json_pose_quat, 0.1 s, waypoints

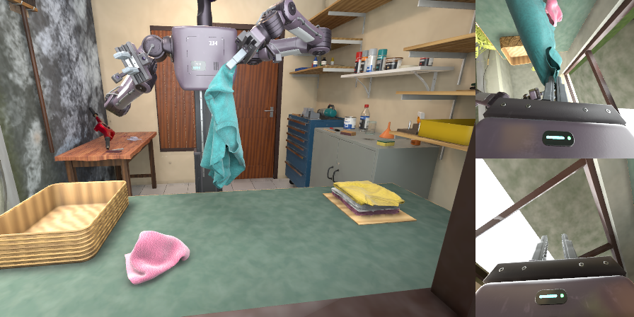R 581 -222 525, 100 -5 -7, -5 42 -91, 28. L 523 67 527, 34 -69 -64, 93 15 34, 3. Base. Camera 1298 -14 453, -95 13 -27, 13 99 0
{"right": {"position": [0.581, -0.222, 0.525], "rotation": [0.564, -0.382, 0.624, -0.382], "gripper": 0.028}, "left": {"position": [0.523, 0.067, 0.527], "rotation": [0.403, 0.639, 0.641, -0.137], "gripper": 0.003}, "base": [0.000, 0.000, 0.000]}

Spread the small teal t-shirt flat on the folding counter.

{"right": {"position": [0.577, -0.146, 0.481], "rotation": [0.657, -0.461, 0.549, -0.231]}, "left": {"position": [0.524, 0.067, 0.527], "rotation": [0.399, 0.642, 0.640, -0.139], "gripper": 0.005}}
